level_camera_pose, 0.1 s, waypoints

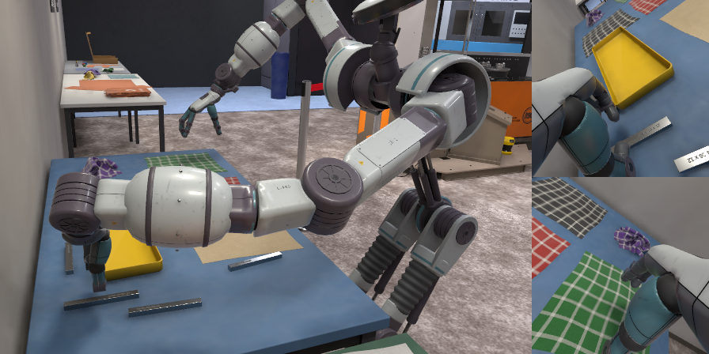R -243 444 1812, 0 100 0, -93 0 -37, 119, tips 21 -14 152, 30 130 154, 6 130 155. L -326 525 826, 0 100 1, 36 1 -93, 21, tips 24 -27 134, 26 -83 135, 8 -54 92. Base. Camera 1433, 1 33 94, 100 -4 0
R439611703500600500407500463119t500500500i500500500m500500500 L418631456500600501536501407021t500500500i500500500m500500500 B500500500

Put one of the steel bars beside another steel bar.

L418632457500600502536501407017t500496499
